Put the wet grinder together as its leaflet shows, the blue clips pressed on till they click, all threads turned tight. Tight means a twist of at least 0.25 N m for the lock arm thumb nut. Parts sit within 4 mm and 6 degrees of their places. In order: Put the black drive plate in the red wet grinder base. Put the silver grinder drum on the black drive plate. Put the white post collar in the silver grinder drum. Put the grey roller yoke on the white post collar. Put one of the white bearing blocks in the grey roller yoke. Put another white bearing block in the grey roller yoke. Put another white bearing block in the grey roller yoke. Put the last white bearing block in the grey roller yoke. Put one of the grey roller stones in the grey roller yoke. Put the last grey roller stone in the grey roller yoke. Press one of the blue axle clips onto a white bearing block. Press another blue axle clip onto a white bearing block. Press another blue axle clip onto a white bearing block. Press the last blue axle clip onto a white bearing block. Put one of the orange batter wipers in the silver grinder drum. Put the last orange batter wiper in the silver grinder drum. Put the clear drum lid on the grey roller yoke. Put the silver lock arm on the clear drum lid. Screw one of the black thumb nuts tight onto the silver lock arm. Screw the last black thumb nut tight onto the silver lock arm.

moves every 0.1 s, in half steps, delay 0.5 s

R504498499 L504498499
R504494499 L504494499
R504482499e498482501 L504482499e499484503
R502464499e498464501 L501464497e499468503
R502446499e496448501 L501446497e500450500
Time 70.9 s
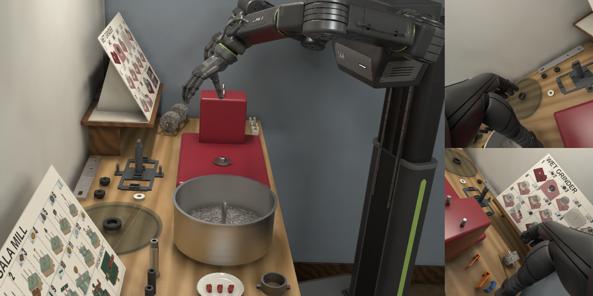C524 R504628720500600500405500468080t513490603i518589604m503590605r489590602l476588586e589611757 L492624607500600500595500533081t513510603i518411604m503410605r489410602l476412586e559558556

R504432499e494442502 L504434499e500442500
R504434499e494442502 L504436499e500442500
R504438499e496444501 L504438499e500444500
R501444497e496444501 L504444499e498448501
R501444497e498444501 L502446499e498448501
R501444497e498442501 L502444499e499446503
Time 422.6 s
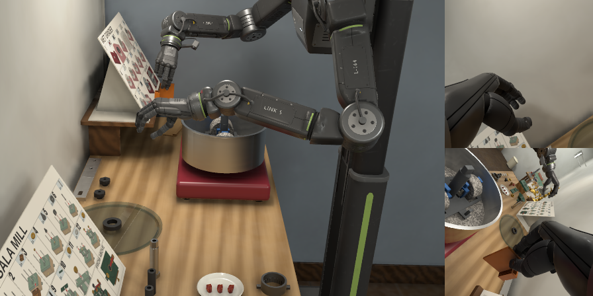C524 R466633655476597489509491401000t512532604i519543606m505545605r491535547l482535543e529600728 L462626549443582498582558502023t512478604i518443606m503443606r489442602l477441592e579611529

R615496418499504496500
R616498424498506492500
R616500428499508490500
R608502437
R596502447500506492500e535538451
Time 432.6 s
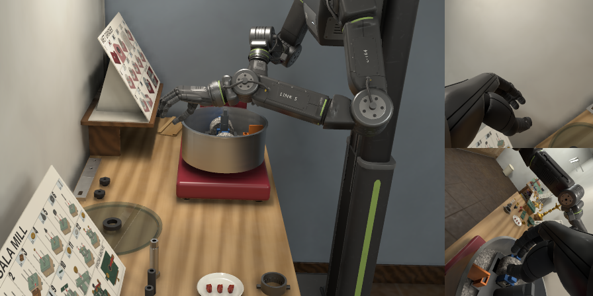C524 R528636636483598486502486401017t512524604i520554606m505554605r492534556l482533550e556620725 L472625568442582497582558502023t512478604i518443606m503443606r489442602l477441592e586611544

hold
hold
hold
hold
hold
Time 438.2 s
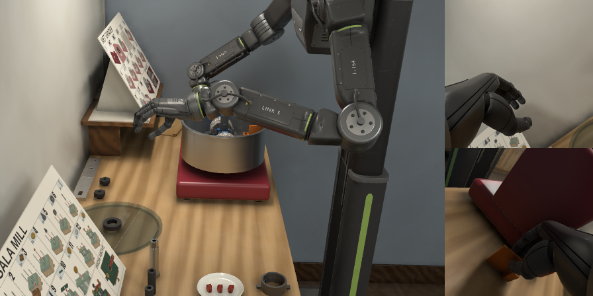C524 R495688709503599490525489404005t513530604i520547606m505548605r492534556l482533550e543602734 L461626548443582498582557502023t512478604i518443606m503443606r489442602l477441592e577611528

Rt503520492i498494497m500493496l501500498
R500486500i498495497l501500498
R498464501t503521492i498494497m499492496r500500498l501500498
R492432500r500500498
R484402501t504520492r500500498l500500498e505440549
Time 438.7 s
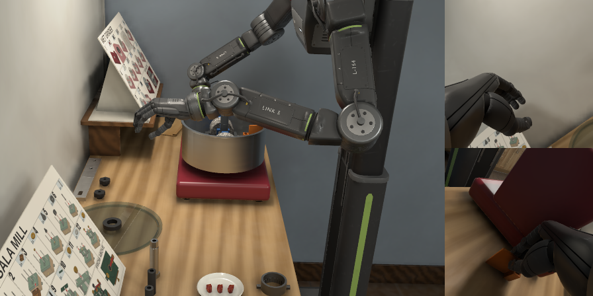C524 R495688709503599490525489404000t512531605i520541605m505544605r492534554l482533549e543602734 L461626548443582498582557502023t512478604i518443606m503443606r489442602l477441592e577611528

R477380501e500430552
R471370501500500500500m499491496r500500498l500500498e493420550
R468366499e490424543
R466364500e486422536
R469364495r500501498l500501499e486428529
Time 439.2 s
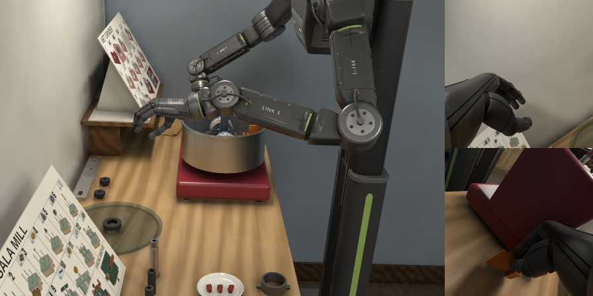C524 R493679709502600490525490404000t511531605i519541605m506544605r492534551l483533547e544597739 L461626548443582498582558502023t512478604i518443606m503443606r489442602l477441592e577611528

R471364486e484430524
R475368468
R483376445
R492392421m498491495r499501499l500501499
R501412401
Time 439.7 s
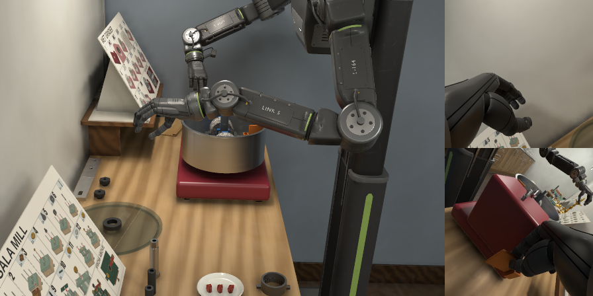C524 R486652709502600491525491404000t512531605i519541605m506544605r492534549l482533545e543581748 L461626548443582498582558502023t512478604i518443606m503443606r489442602l477441592e577611528

R508432397
R511450402
R511462421
R511474440
R507484462
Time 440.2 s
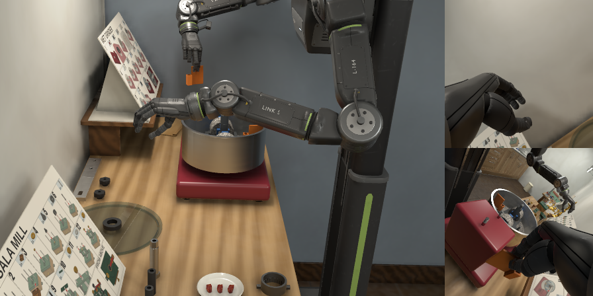C524 R483627696502600491525491404000t512531605i519541605m505544605r491535547l482535543e540572750 L461626548443582498582557502023t512478604i518443606m503443606r489442602l477441592e578611528

hold
hold
hold
hold
hold
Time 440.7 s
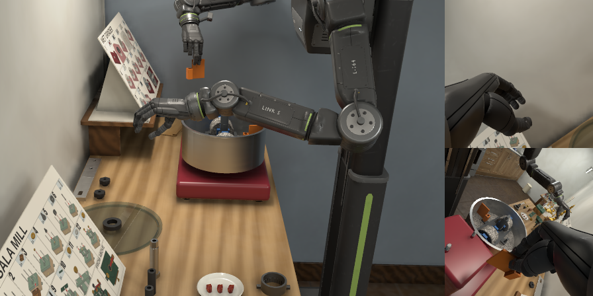C524 R484620682503600491525490404000t512531605i519541605m505544605r491535547l482535543e536574748 L461626548443582498582557502023t512478604i518443606m503443606r489442602l477441592e578611528

Rt505520492i499494498m500492496r500501499 B500503501
B500509503
R503498497 B501516506
B501523509
Rt504520491i498493497m498491495 B501529511
B500535513
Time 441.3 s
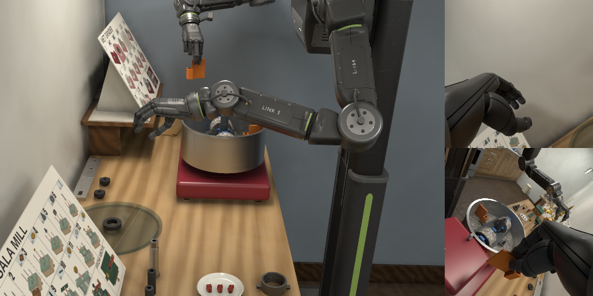C524 R484620681503599490525490404000t512531605i520542605m506544605r491536547l482535543e536574747 L462626547443582498582557502023t512478604i518443606m503443606r489442602l477441592e578611527

B501540515
B501546518
Rt503518493i497490496m500492496 B501551520
B501555521
B501559522
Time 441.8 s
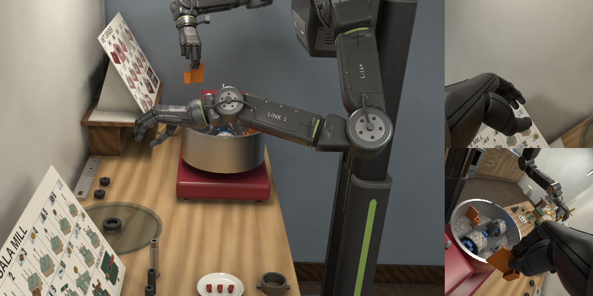C524 R483620665503599490529490405000t514533604i521544606m505544605r491536547l482535543e532574733 L464626531443582496582557505023t512478604i518443606m503443606r489442602l477441592e581610514

B500563524
B500565525
B501567525
B501569526
B501570527
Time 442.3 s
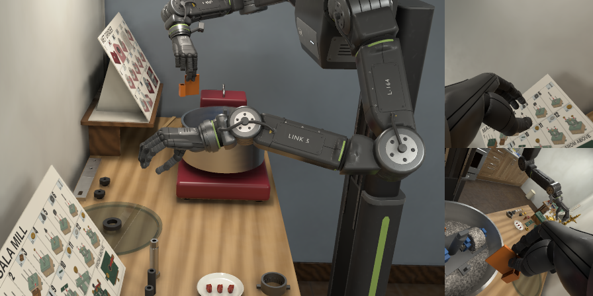C524 R481620630504599490535490407000t514532604i521544606m505544605r491536547l482535543e525574701 L472626495443582492581557511023t512478604i518443606m503443606r489442602l477441592e590611487

B501570527
B501570526
B500569526
B500567525
B501564525
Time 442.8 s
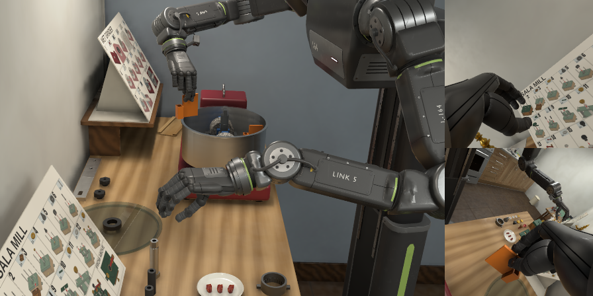C524 R483620584505599491544490411000t514532604i521544606m505544605r491536547l482535543e520574659 L487626448444582487580557518023t512478604i518443606m503443606r489442602l477441592e605611452

B501562524
B501558522
B501554520
B501550519
Rt502519492i496490496m499491495 B501545517
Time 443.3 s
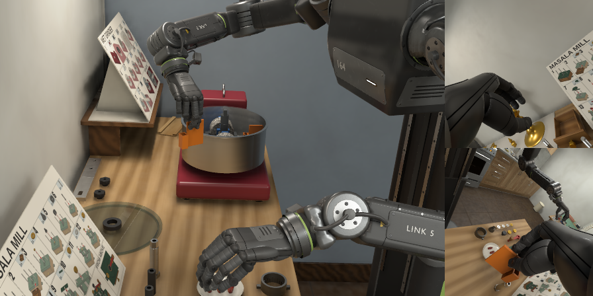C524 R489620538505600492553490415000t514532604i521544606m505544605r491536547l482535543e519574617 L507626404446582482578558526023t512478604i518443606m503443606r489442602l477441592e624611419

B501539515
B501533513
B500527510
B500521508
B500515506
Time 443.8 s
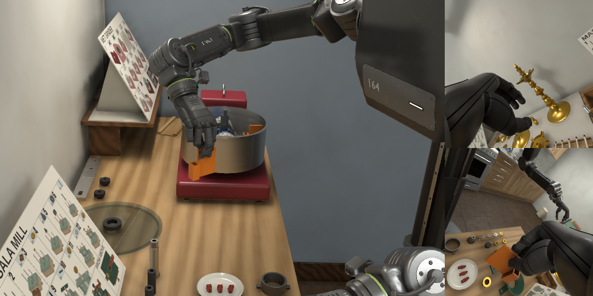C524 R498620500506600492559490420000t514533604i521544606m505544605r491536547l482535543e521574584 L526626368447582477575558532023t512478604i518443606m503443606r489442602l477441592e640611394

B501508503
hold
hold
hold
hold
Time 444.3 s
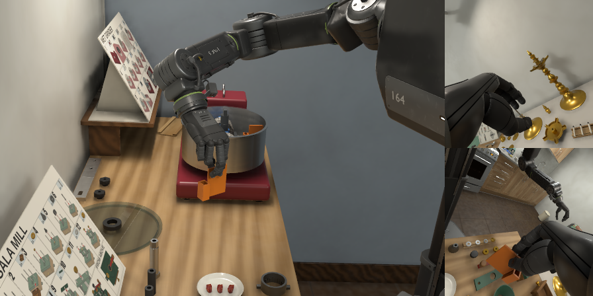C524 R502620486506600492562490422000t513533604i520544606m505544605r491536547l482535543e522574568 L534626355448582476574558534023t512478604i518443606m503443606r489442602l477441592e648611383

hold
hold
Rt501518493m500492496
hold
hold
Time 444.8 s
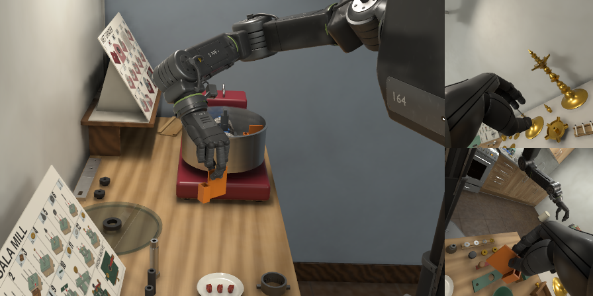C524 R502620486506599492562490422000t513533604i520544606m505544605r491536547l482535543e522574567 L534626355448582475574557534023t512478604i518443606m503443606r489442602l477441592e648611382

R492502509496510499500
R481506514493520498500
R467510523489530497500
R459512530487534498500
R451514538487540500500
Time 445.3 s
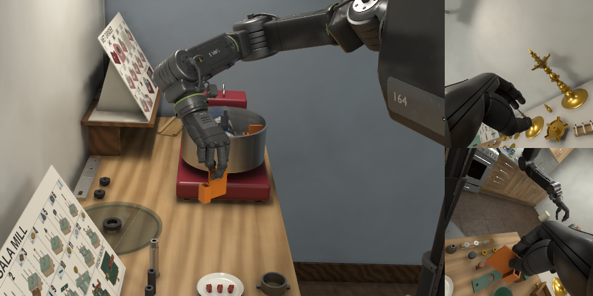C524 R502620486506599492562490422000t513532605i520544606m506544605r491536547l482535543e522574567 L534626354448582475574557534023t512478604i518443606m503443606r489442602l477441592e648611382

R447514544488544502500
R442514548488546502500
R440512550489546504500
R438512555491546505500
R436510558492546507500
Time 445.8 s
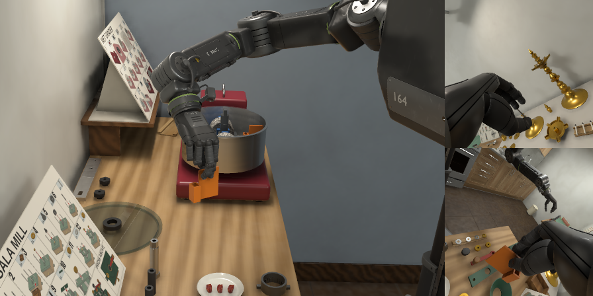C524 R495622490506599484545483413000t513532605i520544606m506544605r491536547l482535543e526572572 L534626354448582475574557534023t512478604i518443606m503443606r489442602l477441592e648611382

R437508560492546507500
R437508560492548509500
R438506562492548509500
R439506561492548509500
R439504561492546509500
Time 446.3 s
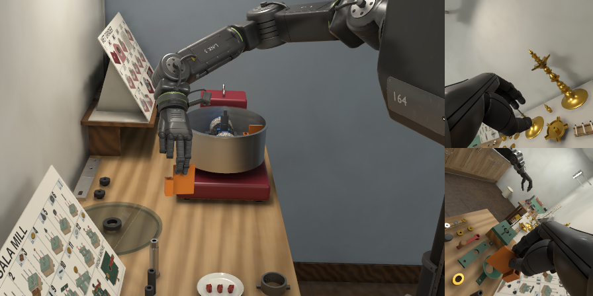C524 R480625501496597475512476404000t513532605i520544606m506544605r491536547l482535543e531567578 L534626354448582475574557534023t512478604i518443606m503443606r489442602l477441592e648611382

R443504558492546509500
R445504557491546511500
R446502557491546511500
R449502558490546509500
R451502557490546509500
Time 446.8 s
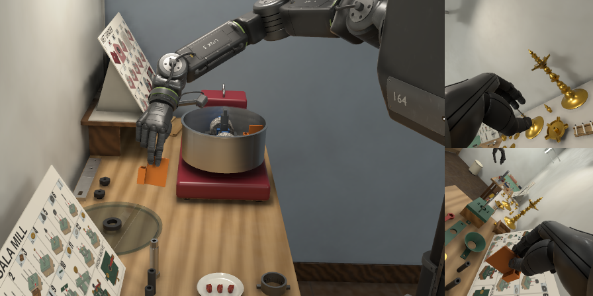C524 R468626512484595473484471406000t513532605i520544606m506544605r491536547l482535543e535563581 L534626354448582475574558534023t512478604i518443606m503443606r489442602l477441592e648611382

R455502556490546509500
R459502557490546509500
R464500558490546509500t503519492m499491495
R466502559490548507500
R471502561490546507500
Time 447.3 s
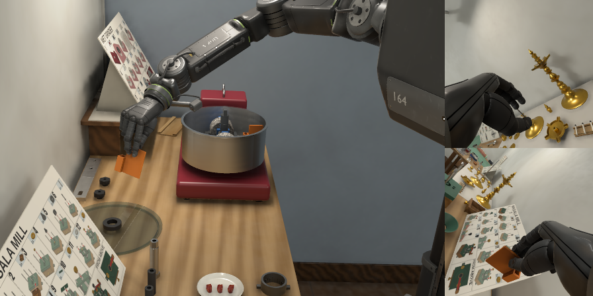C524 R456627524469592474457463418000t513532605i520544606m506544605r491536547l482535543e537561583 L534626354448582475574558534023t512478604i518443606m503443606r489442602l477441592e648611382

R474502563490546507500
R479500567490546507500
R482500571490548507500
R487498573490548507500
R492498574489548505500
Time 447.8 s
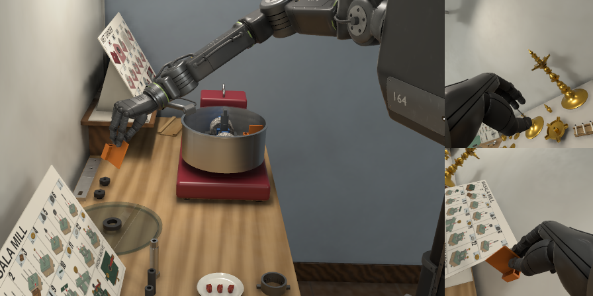C524 R446628538456587481434454441000t513532605i520544606m507544605r491536547l482535543e540563584 L534626354448582475574557534023t512478604i518443606m503443606r489442602l477441592e648611382

R496498575489548505500
R499498576491548505500i498491496m497490494
R503498577491548505500
R506498578490548503500
R510498579490548503500m501493496
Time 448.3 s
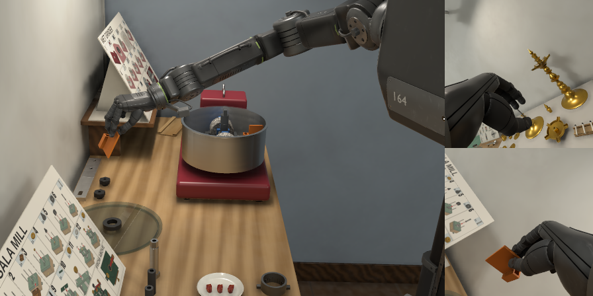C524 R443628551448585489422448466000t513532605i520544606m507544605r491536547l482535543e550577585 L534626355448582475574557534023t512478604i518443606m503443606r489442602l477441592e648611382

R514498579492548502500
R519496580492550500500
R521496581492550500500
R526496584491550499500
R529498585491548499500
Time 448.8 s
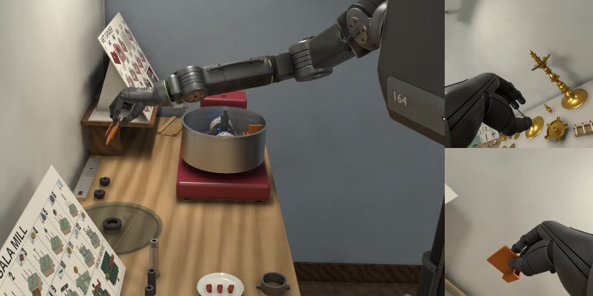C524 R442628568445584502416445497000t513532605i521544606m503544605r491536547l482535543e559592581 L534626354448582475574557534023t512478604i518443606m503443606r489442602l477441592e648611382

R533496586492548496500
R537496585492548496500
R541496586492548494500
R543496585492548494500
R546496586492548494500
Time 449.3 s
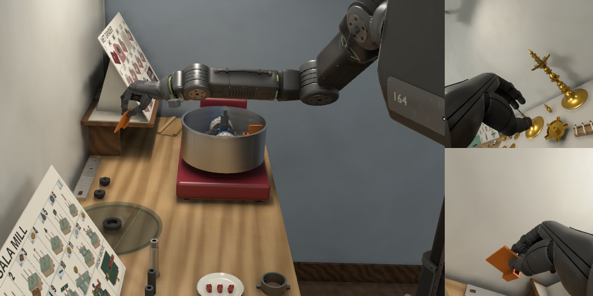C524 R447628586449585514420447529000t513533605i521544606m505544605r491536547l482535543e563602573 L534626354448582475574557534023t512478604i518443606m503443606r489442602l477441592e648611382

R550494585491548492500
R554496586489548493500
R558494585489548493500
R562494583489548493500
R565494580489546491500
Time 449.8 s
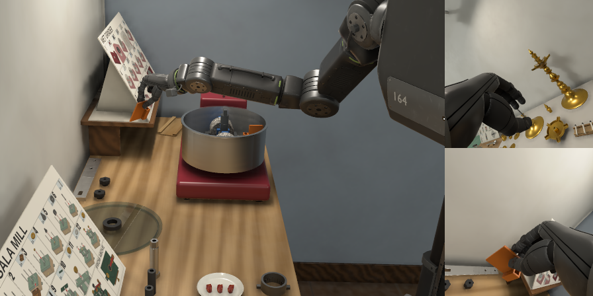C524 R456628606461589525434454559000t513533605i521544606m505544605r491536547l482535543e563607569 L534626354448582475574557534023t512478604i518443606m503443606r489442602l477441592e648611382

R569494579489546491500e492490509
R570494575489546491500e491488511
R570496570489546491500e489486512
R568498564487546492500
R563504554484544490500
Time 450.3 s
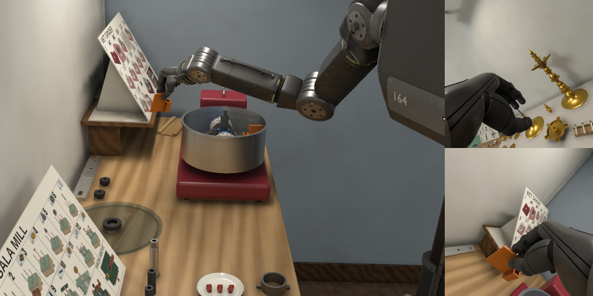C524 R467628621474592528452463580000t513533605i521544606m505544605r491536547l482535543e562607568 L534626354448582475574557534023t512478604i518443606m503443606r489442602l477441592e648611382

R557512543482540489500
R544540520481530487500
R530568501481516485500
R515582489486506488500
R505580488
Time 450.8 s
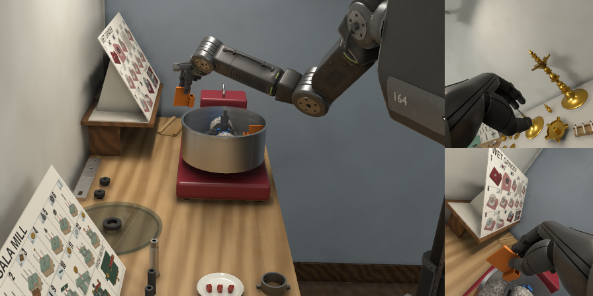C524 R482628635488596524478474594000t513533605i521544606m505544605r491536547l482535543e560605570 L534626355448582475574558534023t512478604i518443606m503443606r489442602l477441592e648611382

R501564491
R501546496i496490496m500492496
R501526497
hold
hold
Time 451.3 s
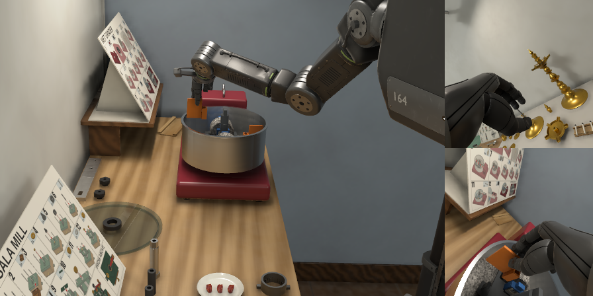C524 R488642636499599513489487598000t513533605i521544606m505544605r491536547l482535543e556605569 L534626355448582475574557534023t512478604i518443606m503443606r489442602l477441592e648611382

hold
hold
hold
hold
R502496499
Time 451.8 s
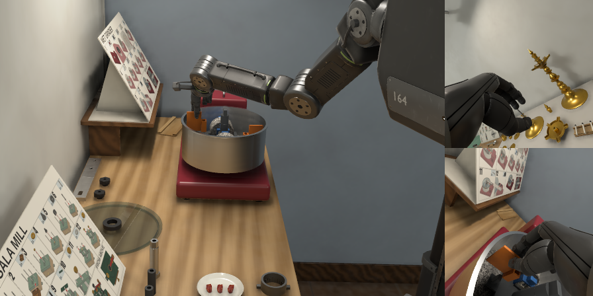C524 R487647636499599513488487598000t513533605i520544606m507544605r491536547l482535543e556606567 L534626355448582475574557534023t512478604i518443606m503443606r489442602l477441592e648611382

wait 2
R501500497498502501500
R499504498496506499500
R497506497494508500500
R497506499494508500500
R497508499494508500500m498491495
R499510498
R499512498
R502512499
R502512499
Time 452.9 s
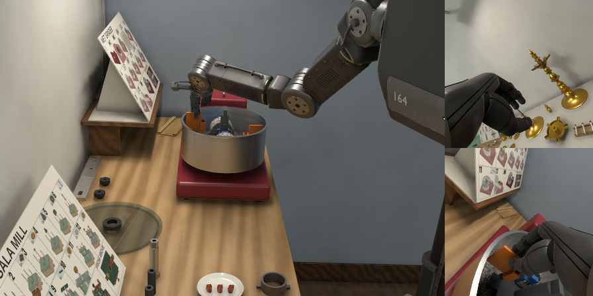C524 R487648636500599510492490599000t513533605i520544606m507544605r491536547l482535543e553605567 L534626355448582475574557534023t512478604i518443606m503443606r489442602l477441592e648611382

R502512499
R502512499
R504514499
R504514499
R504514499
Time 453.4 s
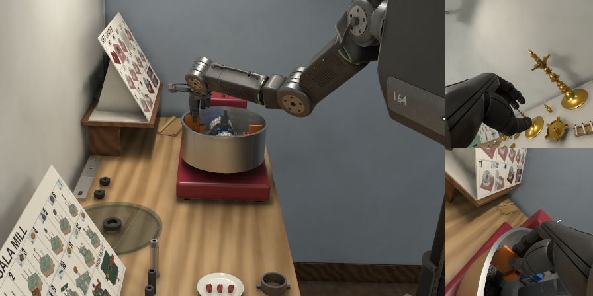C524 R486651636500600509494491599000t513533605i520544606m506544605r491536547l482535543e551604567 L534626355448582475574557534023t512478604i518443606m503443606r489442602l477441592e648611382

R502512499
R502512499
R502512499
R504514499
R504512499
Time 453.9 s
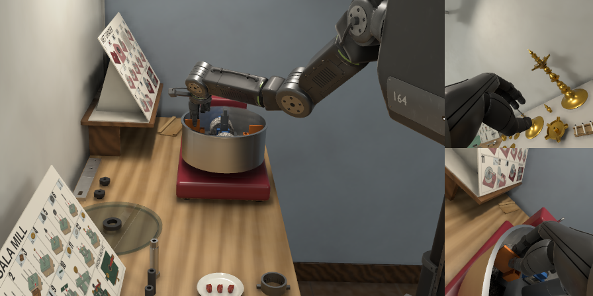C524 R486654636500600509494491599000t513533605i520544606m506544605r491536547l482535543e551605566 L534626355448582475574557534023t512478604i518443606m503443606r489442602l477441592e648611382

R502508499
hold
hold
hold
R503498503500506500500
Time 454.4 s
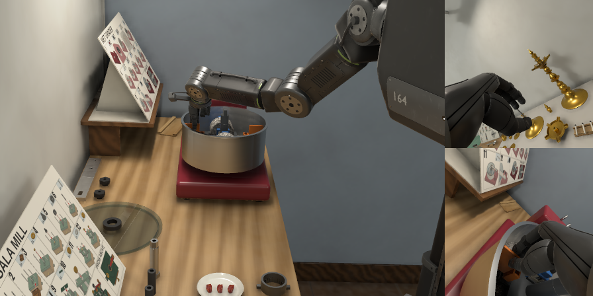C524 R486657636500600509494491599000t513533605i520544606m506544605r491536547l482535543e550605566 L534626355448582475574557534023t512478604i518443606m503443606r489442602l477441592e648611382

R502498508500510500500
R503498510500512500500
R501500510500512500500
hold
hold
Ri498490496m499492496
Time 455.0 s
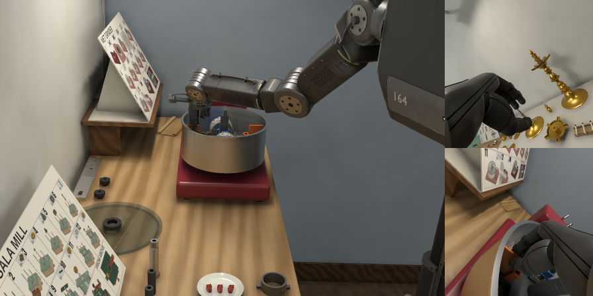C524 R486658636501600509496491600000t513533605i520544606m506544605r491536547l482535543e549604566 L534626354448582475574557534023t512478604i518443606m503443606r489442602l477441592e648611382

hold
hold
R503498501500502500500
R503498503500504500500
hold
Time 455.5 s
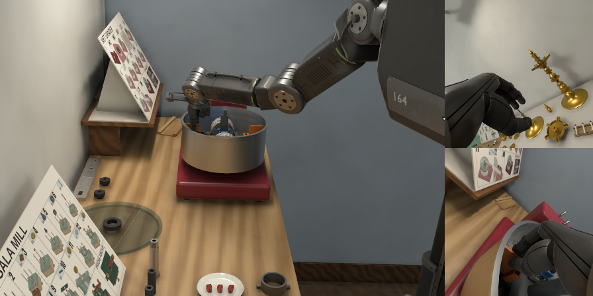C524 R486658637501600509502491600000t513533605i520544606m506544605r491536547l482535543e546602566 L534626354448582475574557534023t512478604i518443606m503443606r489442602l477441592e648611382

hold
hold
hold
R502500499500496500500
R501500497500494500500
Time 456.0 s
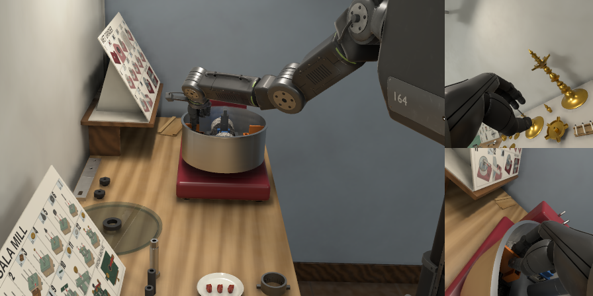C524 R486658637501600508503491600000t514532605i521544606m506544605r491536547l482535543e545602566 L534626354448582475574557534023t512478604i518443606m503443606r489442602l477441592e648611382

R503500495498492501500
R503498495t501514494i498493497m498494497
R503498497498496501500t500505498i499498499m499498499
R501496497500498500500t500499500i500501500m501500500
Rt500499500i500502500m501501500
Rt500499500i500502500m501502500
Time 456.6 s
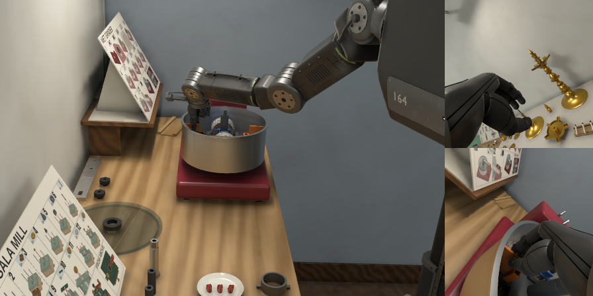C524 R486658637501600509502491600000t514532605i521544606m506544605r491536547l482535543e546602566 L534626354448582475574557534023t512478604i518443606m503443606r489442602l477441592e648611382

Rt500498500i500503500m500503500
R504498499t500495500i500507500m500506500r500499501l500500501
Rt500494500i499507500m499506500l501498502
Rt500497500m499505500r500500504l500499504
Rr500499503l500499503
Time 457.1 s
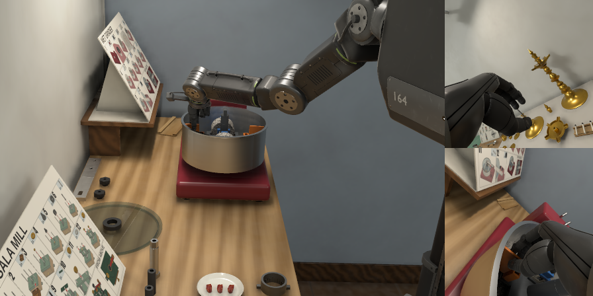C524 R486657637501600508499492600002t513530605i521545606m507545605r491536547l482535543e547603566 L534626355448582475574557534023t512478604i518443606m503443606r489442602l477441592e648611382

R502488499r500499506
R502468499t499500500l500500501
R503446501497500505500t499496500i500504500m500504500l500500501
R504430501492500515500t499491500i500509500m500510500r500500502
R507420502487500527500t500486500i500514500m500514500l501500501e540506515
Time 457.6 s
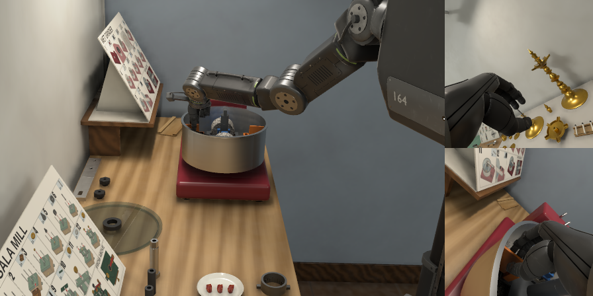C524 R486657637501600508499492600015t513525605i520553606m506553605r492535550l482533546e547603566 L534626355448582475574557534023t512478604i518443606m503443606r489442602l477441592e648611382

R509416501484500534500t500483500i500517500m500517500l501500501
R509414501482500537500t500484500i500515500m500515500l500500501
R509416501482500537500l500500501
R507424502484500534500l500500501
R507436502487500531500
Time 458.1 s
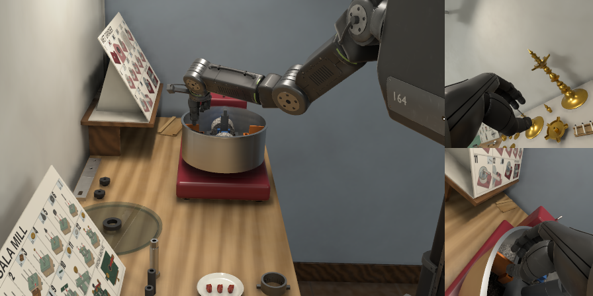C524 R486647637494600504500495600031t512518605i520562606m506562605r492534555l482533548e551604567 L534626354448582475574557534023t512478604i518443606m503443606r489442602l477441592e648611382

R504448501489500524500l500500501
R504462501493500517500
R504474499495500512500
hold
hold
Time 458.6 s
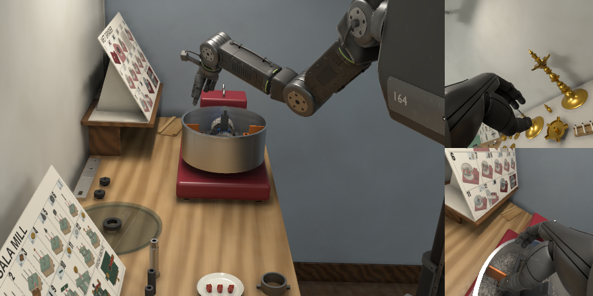C524 R486632637471596494499506600061t512502605i520576606m506576605r492534555l482533549e556605569 L534626355448582475574558534023t512478604i518443606m503443606r489442602l477441592e648611382

R502498499
hold
hold
B501498498
B504491491
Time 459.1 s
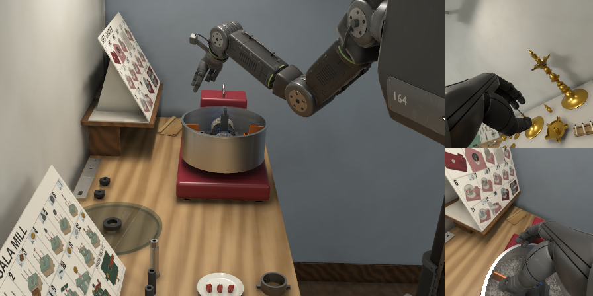C524 R486626637461592490499511599062t512502605i520576606m506577605r492534555l482533550e557605568 L534626355448582475574558534023t512478604i518443606m503443606r489442602l477441592e648611382

B509480480
B513468470
B517458460
B520450453
B522445447
B522441444
B523441443
